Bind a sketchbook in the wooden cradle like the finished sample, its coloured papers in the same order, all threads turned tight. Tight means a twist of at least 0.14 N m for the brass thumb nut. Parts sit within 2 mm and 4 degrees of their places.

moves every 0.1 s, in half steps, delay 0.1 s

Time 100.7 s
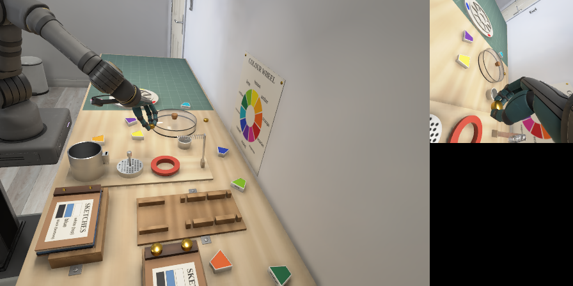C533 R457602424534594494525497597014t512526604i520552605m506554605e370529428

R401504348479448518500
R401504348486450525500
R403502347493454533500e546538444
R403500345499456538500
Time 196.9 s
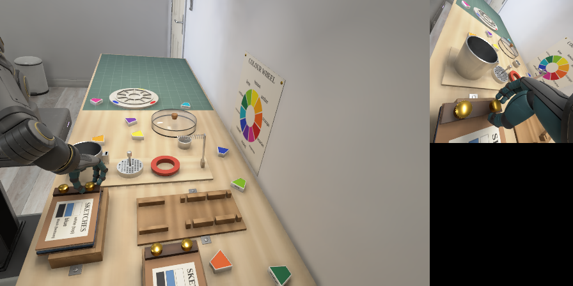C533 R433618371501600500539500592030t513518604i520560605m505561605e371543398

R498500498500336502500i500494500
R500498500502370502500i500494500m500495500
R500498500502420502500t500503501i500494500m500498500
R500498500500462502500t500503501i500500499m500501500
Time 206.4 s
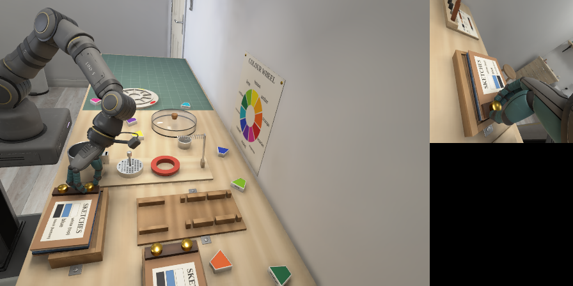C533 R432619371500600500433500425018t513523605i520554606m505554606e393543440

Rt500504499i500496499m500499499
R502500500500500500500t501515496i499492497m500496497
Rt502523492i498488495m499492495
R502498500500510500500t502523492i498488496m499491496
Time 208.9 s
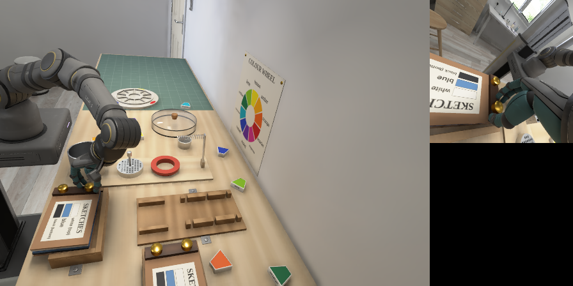C533 R433619371500600500406500535031t512518604i520561605m505561605e404563420

R500496504500354500500
R498496502500346502500
R498498502500350502500t501502500i500497500m500498500
R498500504500388502500t501504500i500495500m500496500
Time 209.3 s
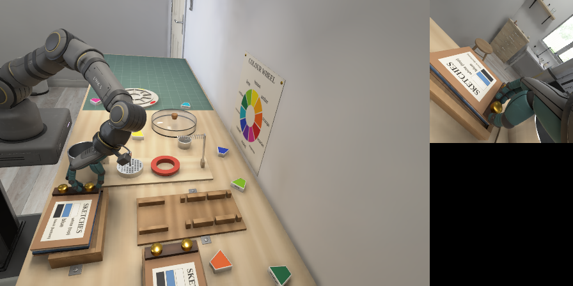C533 R433618371501600500406501466030t512518604i520561605m505561605e400552434

Rm500496500
R500500502498470502500t500504500i500495500m500496500
R502500500498488500500t500504500i500495500m500496500
Ri500495500m500496500
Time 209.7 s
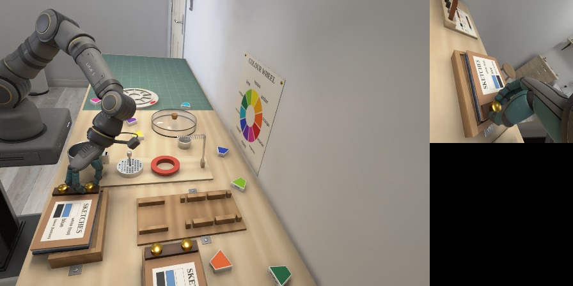C533 R432619371500600500432500426022t513521604i520556605m505557605e393544441

R500500500500500500500t500501500i500495500m500496500
Rt500499500i499500500m500496500
R500500500500500500500t500501500i499498500m501500500
R500500500500500500500t501512497i499494498m500497498
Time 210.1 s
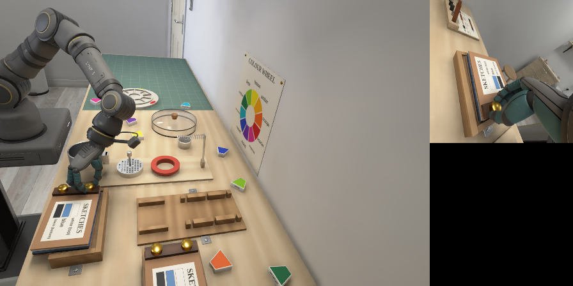C533 R432618371500600500434500425018t513522605i520552606m505553605e393543441

R502500500500510500500t502522493i499488496m500492496
R502500500500548500500t502520493
R502500498500592500500i498489496m499491497
R504500498500626500500t502520493i497489496m499491496
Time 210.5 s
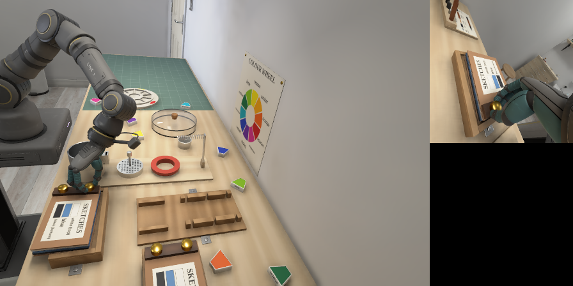C533 R432619371500600500429500429014t512525604i521551605m506552605e394545441

R504502498500644500500t504523491i497488495m499489495
R502502498500652500500t507525490i497487495m500487494
R500500500502648500500t511525490m500485493
R498500500502612502500
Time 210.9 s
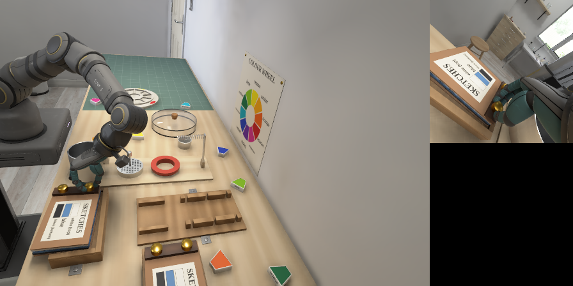C533 R433619371501600499400501492012t506527603i521549605m505554605e403557429

Rt510519494i498492497m499488495
Rt503507498i499497499m499496498
Rt500499500i500501500m499500500
Rt500499500i500502500m499501500
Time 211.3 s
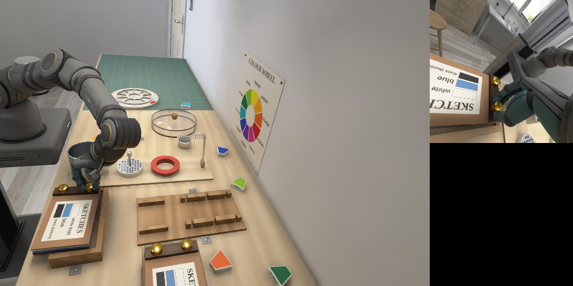C533 R433619370500600500408500539012t506526603i521548605m506554605e404564419

Rt501498500i500503500m500502500
Rt501498500i500503500m500502500
Rt502495500i500508500m500506500
Rt504494501i500511500m500507500
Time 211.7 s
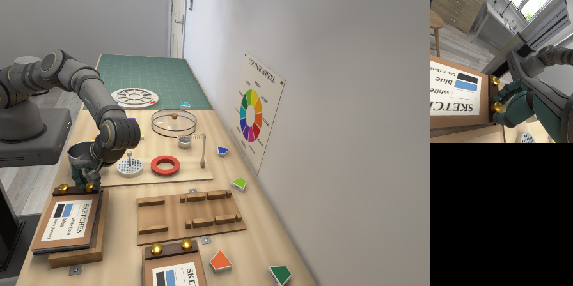C533 R433619371500600500408500540018t505523603i521551605m506556605e404564419

Rt505496501i499508501m500507500
R500498500500492500500t505498501m500502500
R502498504500454500500i499500500m500499500
R502496506500408500500
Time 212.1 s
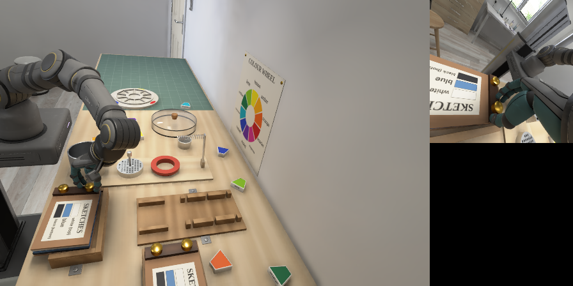C533 R433619371500600500408500539031t510518604i521561606m506563605e404564419

R502496506500372500500t501500500m500498500
R500496504500352500500
R498496502500346502500e444404597
R498498502500350502500t501503500i500498500m500497500
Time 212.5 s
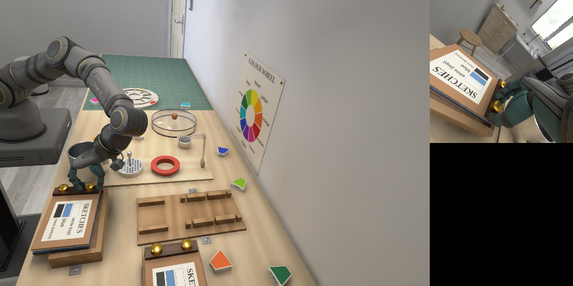C533 R433619371501600500401501486030t512518604i520560605m506561605e403556431

R498500504500388502500t501505500i500496500m500495500
Ri500496500m500495500
R500500504498470502500t500504500i500496500m500495500
R500500500498488500500t500504500i500496500m500495500
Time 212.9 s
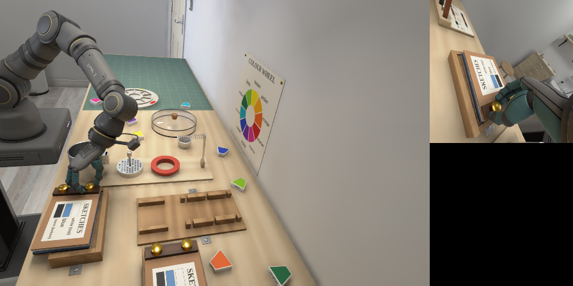C533 R433618371500600500430501428022t513522604i520557605m506557605e394544440

R500500500500496500500t500499500i500496500m500495500
R500500500500500500500i500496500
Rt500505499i499499500m500497499
R502500500500498500500t501517495i499495498m499494497
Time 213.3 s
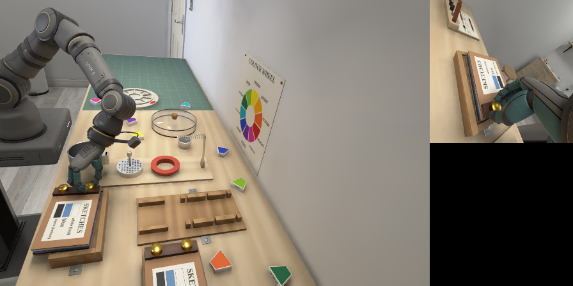C533 R432618371500600500434500425018t513522605i520553605m506552606e393543441

R502500500500500500500t502526491i498489496m499488494
R502500500500510500500t503527489i498487495m499486493
R502498498500548500500i498486495
R502498498500592500500t503526489
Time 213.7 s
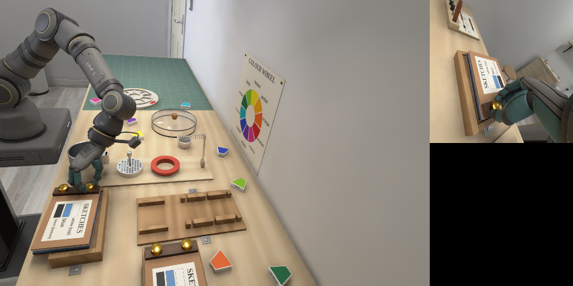C533 R433619372500600500433500426014t513526604i520553605m505551605e393543441

R502500496500626500500
R502502496500646500500m499486493
R500502496500654500500
R498502498502648500500t513525490i497490496m499484492
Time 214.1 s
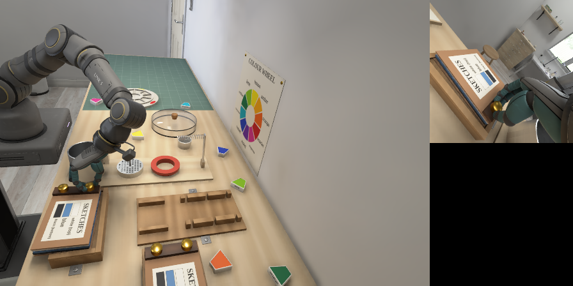C533 R433619371501600499404501472012t505527603i521550604m505553605e401553433

R498500500502612502500
R500500498502568502500t512518494i498492497m500487494
Rt505506499i500497499m500496499
R500500498500510500500t500499500i501500500m500501500
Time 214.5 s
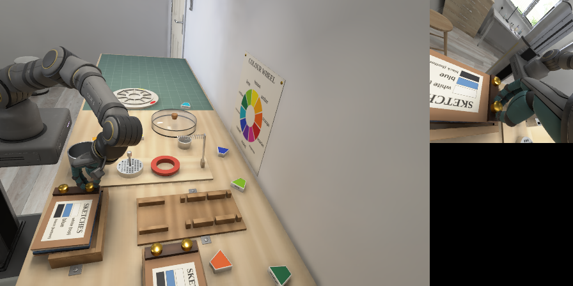C533 R433619371500600500407500536010t502529602i520550605m505552605e404563420

Rt501498500i500501500m500501500
Rt501498500i500502500m500502500
Rt501497500i499502500m500502500
Rt503494501i500506500m500506500
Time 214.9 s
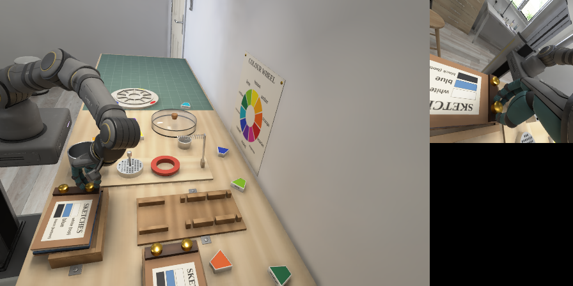C533 R433619371500600500408500540014t501526602i521552605m505555606e404563419

Rt508491502i499508501m500508500
Rt508494502
Rt507497501m500505499
Rt504499501i500502500m500501500
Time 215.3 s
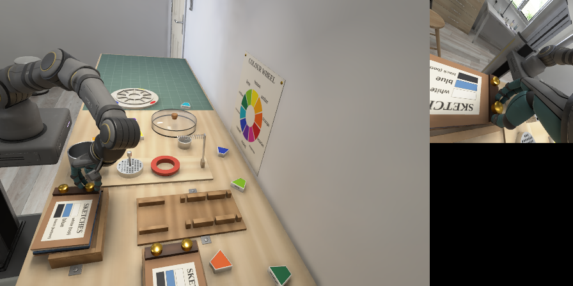C533 R433619371500600500408500540029t508519604i520559605m505562606e404564419

R500498502500492500500t503500500m500498500
R500498502500454500500i500502500
R500496504500410500500
R502496506500374500500
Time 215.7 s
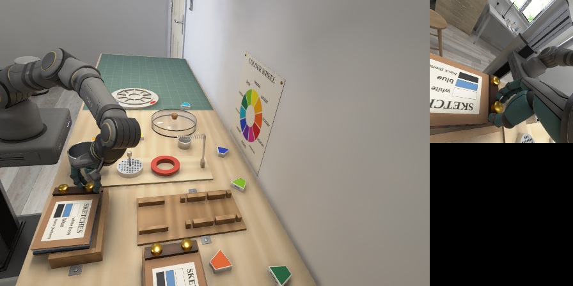C533 R433619371500600500406500535030t512518604i520560605m505561605e404563420

R500496504500356502500
R500496502500346502500i500499500
R498498502500352502500t500502500i500497500m501497500
R498500504500390502500t500504500i500495500m501495500
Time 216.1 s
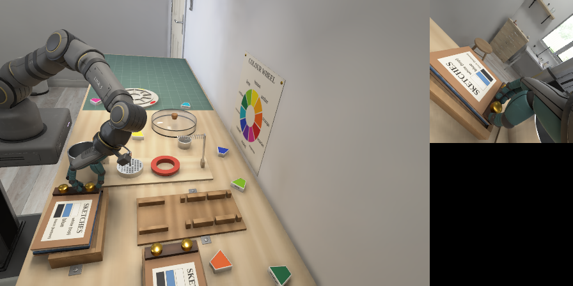C533 R433619371501600500406501466030t512518604i520561605m505561605e401552434

R500500504498434502500i500495500m500495500
Rt500504500i500494500m500495500
R502500500498486500500t500503500i500494500m500495500
R500500500500496500500t500503500i500494500m500495500
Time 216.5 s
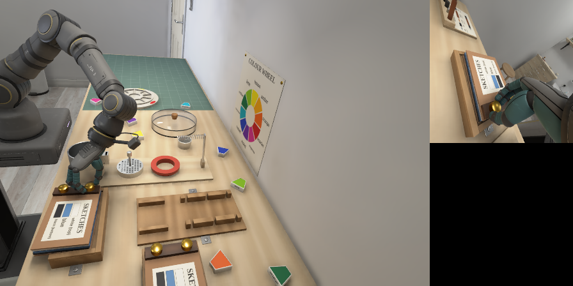C533 R433618371500600500432500427021t512522604i520555606m505555605e394544441

R500500500500500500500t500499500i500498500m500495500
Rt501505499i499497499m500497499
R500500500500500500500t502516495i498492497m499493496
Rt503526490i498487495m499489494
R500500500500508500500t503527489i498486494m499488493
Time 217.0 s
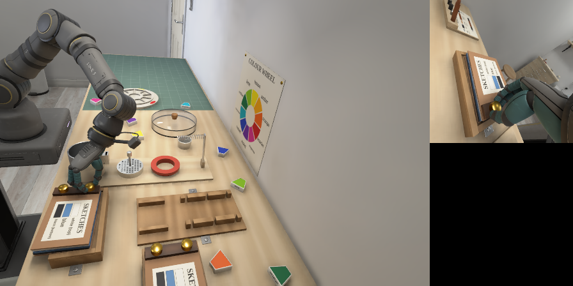C533 R433619371500600500433500426015t513524604i520552605m505551605e394544442

R502498500500544500500t503527489i498485494m500488494
R502498498500584500500
R504500498500614500500
R504502496500630500500i496487495m498487494
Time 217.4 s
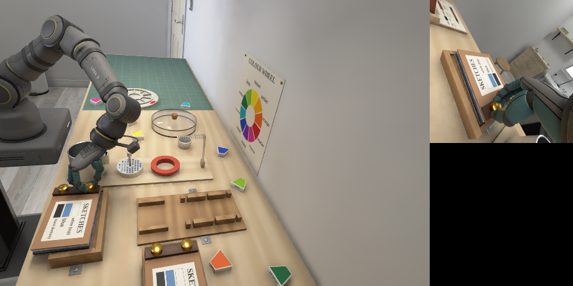C533 R433618371500600500417500445013t510525604i522550605m507552605e397547440

R502502498500638500500
R500502498500634500500t512525490m498485493
R498500500502600500500
R498498500502560502500t511519494i498492497m500488495
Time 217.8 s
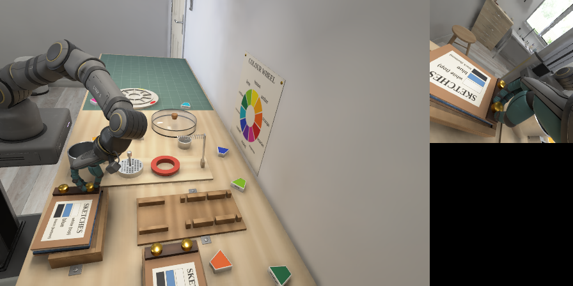C533 R433619371500600499401501512011t504527603i521548605m505553605e404559427

Rt504507498i499498499m499495498
R500500502500510500500t500499500i500501500m499500500
Ri500502500m499501500
Rt501498500i500503500m500502500
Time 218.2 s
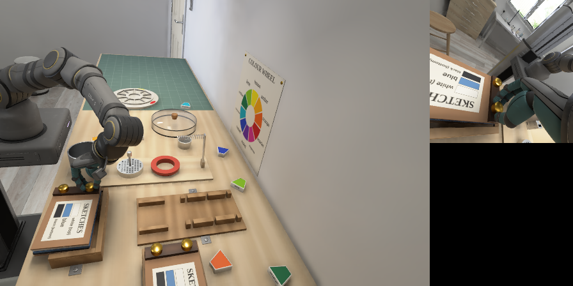C533 R433619371500600500404500530014t503525603i521549605m505554606e404563421

Rt501498500i500503500m500502500
Rt503495500i500507500m500506500
Rt506493501i499510500m500508499
Rt507495501m501508499
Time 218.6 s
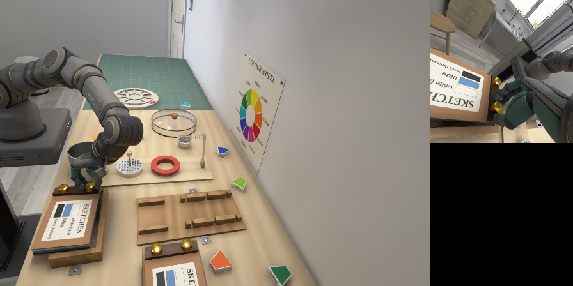C533 R433619371500600500404500530022t505522603i521555605m505557605e404563421

R500498500i499504501m501504500
R500490500t504496501i500504500m500502500
R500482500500498500500t502497501
R496472498500488500500i500502500
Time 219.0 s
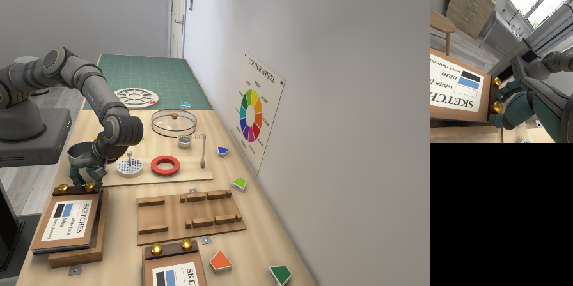C533 R433618371500600500404500530033t511517604i520562605m505563605e404563421

R490466497500474500500t501499500
R478470496500448500500
R465480493500422500500
R455490492500402502500
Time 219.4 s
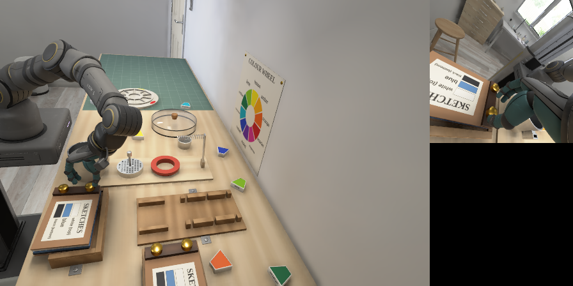C533 R431614370501600500401501514036t512515604i520563605m505564605e403559424

R451496490500390502500
R449498490500386502500
R451500492500388502500
R459506495500406502500e419426535
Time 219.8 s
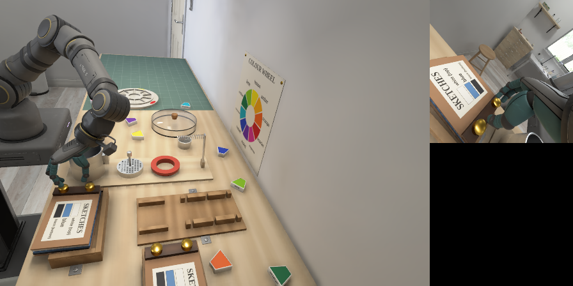C533 R423613368501600500409501458036t513515604i520563605m505564605e396547436

R470510496500428502500
R482510497500456500500
R490506499500476500500
hold
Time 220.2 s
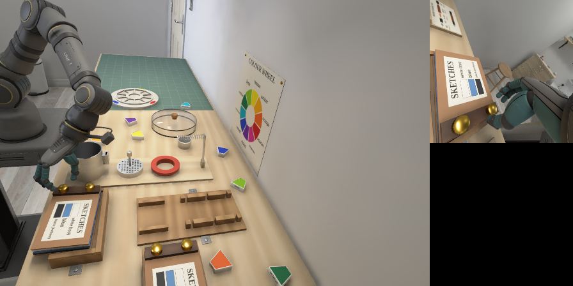C533 R419614368500600500431500428036t513515604i520563605m505564605e385537440

hold
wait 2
R502508502500498500500t500503500i500497500m500498500
R502516504500496500500i500498500m500499500
R502522504t501510498i499495499m500496499
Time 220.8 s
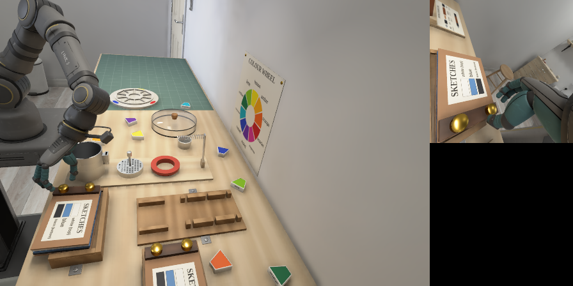C533 R418615368500600500433500426035t513515604i520563605m505563605e384536441

R500524502t500504500i500496500m501496500
R500518500500500500500t500503500i500496500
Rt499501501i500497501m500497501
R502504500500500500500t500502500i500496500m500496500
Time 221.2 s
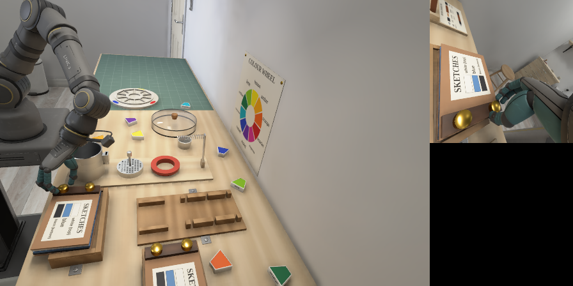C533 R418618368500600500434500425025t513521604i520558605m506559605e385537441

R502500500500498500500t500503500i500495500m500496500
Rt500503500i500494500m500495500
R500498500500502500500t500503500i500499500m500496500
R500500500500500500500t500498500m500495500
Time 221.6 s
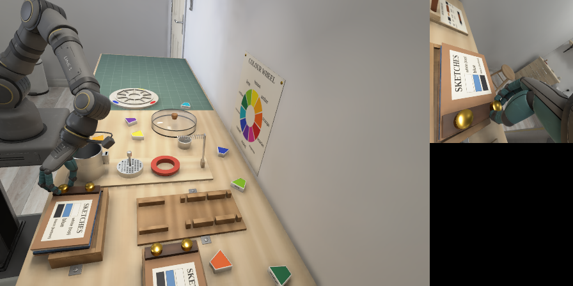C533 R418619368500600500435500424018t513523604i520554606m506555605e385537441

Rt500506499i499495499m500498499
Rt501517495i498489497m499493497
R502500502500510500500t502520493i498488496m499493496
R502500500500550500500
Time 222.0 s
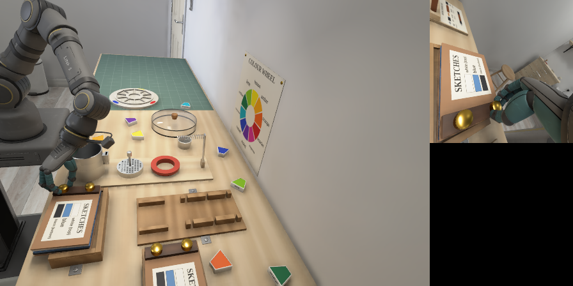C533 R418619368500600500434500424015t513525604i520552606m505553605e385537441

R502500498500594500500t502518494i498488496m500491497
R502500496500630500500
R502500498500648500500t504518494
R502502498500656500500t506521493i498488496m500489495
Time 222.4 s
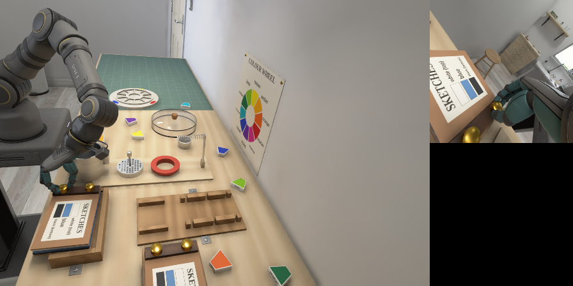C533 R418619368501600500407500463014t510526604i520551605m505553605e393543438

R502502500502652500500t507523491i498487495m499487494
R502500500502614502500t508526489i498486494m499486493
R502500502502568502500t505519493i498490496m499488495
Rt502506498i499497499m500496498
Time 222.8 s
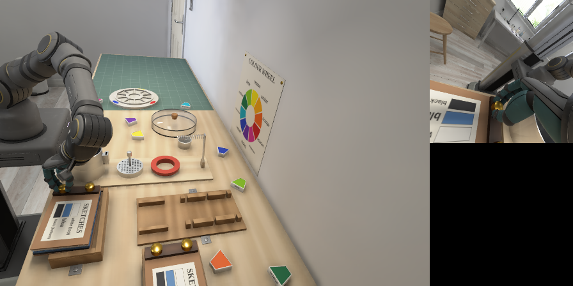C533 R418619367500600500407500536012t510527603i521549605m506555606e401555425

R502500502500508500500t500499500i499501500m501500500
Rt500498500i499502500m500501500
Rt500498500i499502500m500501500
Rt500497500i499502500m500502500
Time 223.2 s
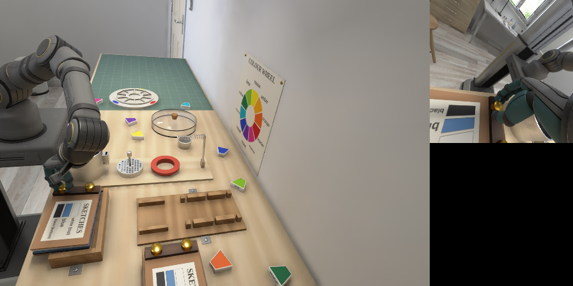C533 R418619367500600500410500543017t509525604i521552605m506556606e401556422

Rt501494500i500507500m500505500
Rt502495501i500509500m499506500
R500498500500500500500t502496501m499506500
R500498500500492500500t502498501i500503500
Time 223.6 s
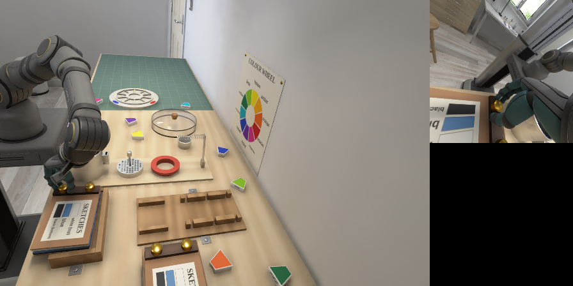C533 R419619367500600500409500542028t511520604i520560606m506561606e401556422

R500498502500454500500m500500499
R500498504500408500500i500499500m500498500
R500496506500370500500t501500500
R498496504500352500500m500498500
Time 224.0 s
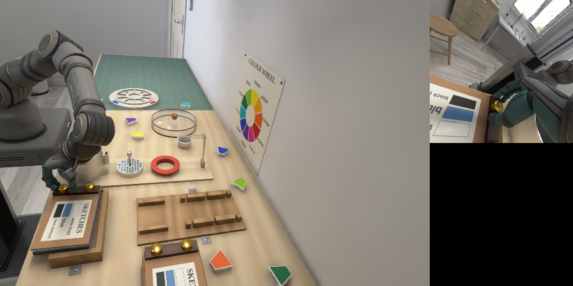C533 R419619367500600500401500517031t512518605i520561606m505562605e401554426

R498496502500344502500
R500498502500348502500t500503500i500497500m500497500
R502500504500386502500t500505500i500494500m500495500
R502502504t500506500i500494500m500495500
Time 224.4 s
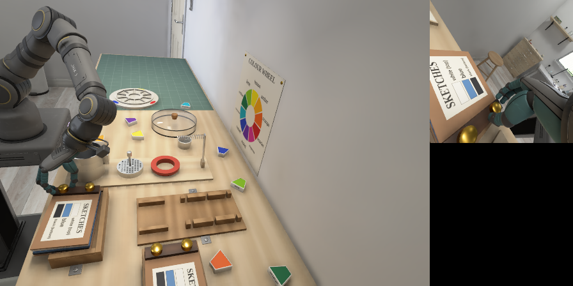C533 R418618368501600500419501441028t513519605i520560606m505560605e392542439

R502502502500470500500t500505500i500494500m500495500
R500502500500488500500t500505500i500494500m500495500
R500500500t500500499i500494500m500495500
R500500500500500500500t500505499i499497499m500498499
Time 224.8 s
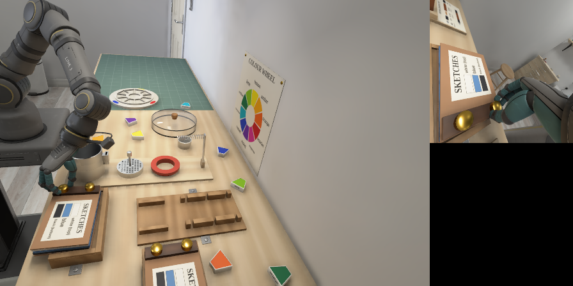C533 R418618368500600500433500426017t513524605i521553606m505554606e386538442

Rt501516495i498493497m500494497
R502500502500500500500t503527490i498488495m499490495
Rt503529488i498486495m499488495
R500498500500510500500m499488494
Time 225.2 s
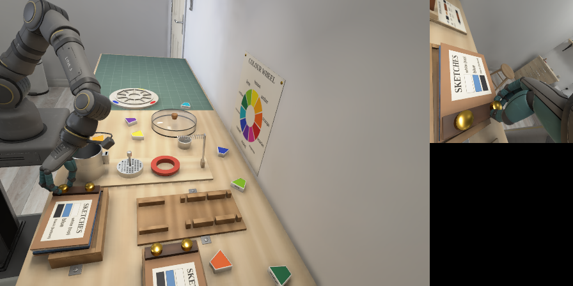C533 R418619368500600500433500426014t513526604i521552605m505553605e386538442

R500498498500548500500i497485494
R502500498500592500500
R504500498500628500500
R504502498500646500500
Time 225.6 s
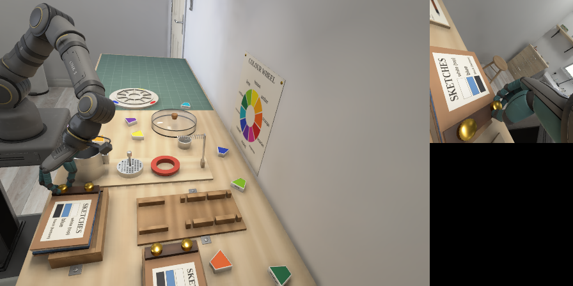C533 R418618368501600500415500447013t509527604i521551605m504553605e390541440

R502502498500652500500t509526489i496487495m500486494
R502502500502646500500
R500500500502610502500t515524490m501484493
R500500500502566502500t511518493i497490496m501488495
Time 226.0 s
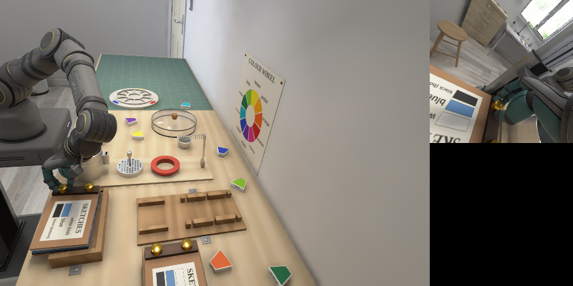C533 R419619367501600499403501523011t505529603i521550605m504554605e400553429

Rt503506499i499496499m500496499
R502500500500508500500t499500500i500499500m498500500
Rt499499500i500501500m499501500
R502500502t500498500m499502500
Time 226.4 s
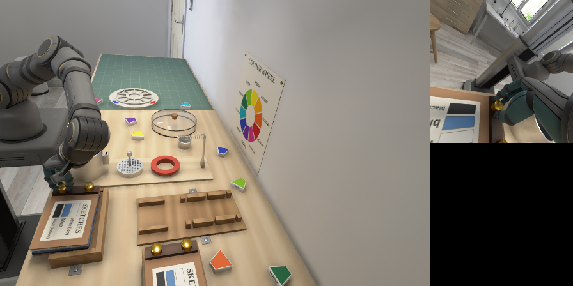C533 R418619367500600500409500541013t504528603i521552606m504556606e402557423

Rt501497499i500502499m500502499
Rt502493500i500506499m500505499
Rt505492501i499509499m501507499
Rt506493502i499509500m501505501
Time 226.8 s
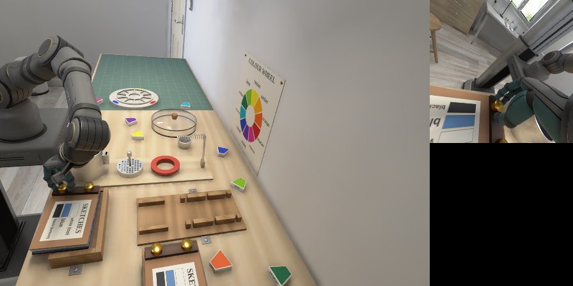C533 R419619367500600500409500541022t505523603i522556605m503559605e402557423

R500498500500492500500t506496501i499504500m501501500
R498498502500454500500t504498501i499500501m501498501
R498496504500410500500m501498500
R498496504500372500500t502500500e465434581
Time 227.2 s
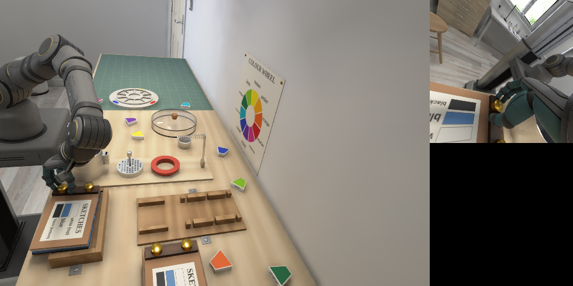C533 R418619367500600500405500530031t511518604i520562605m505562605e401556424

R498496504500354500500t501500500
R498498502500346502500
R500500504500350502500t500503500i500496500m500497500
R500500504500390502500t500505500i500494500m500495500
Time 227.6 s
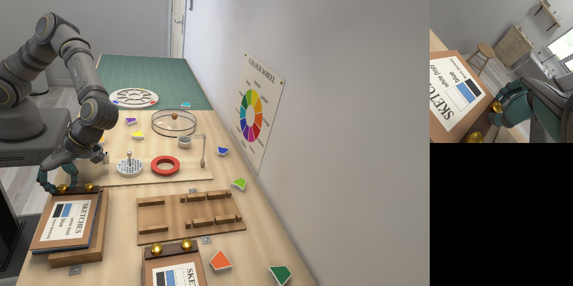C533 R418618368501600500410501457030t512518604i520561606m505561605e395545436

R502502504500434502500i500494500m500495500
R502500502500470500500t500504500i500494500m500495500
R502500500t500504500i500494500m500495500
Rt500504500m500495500
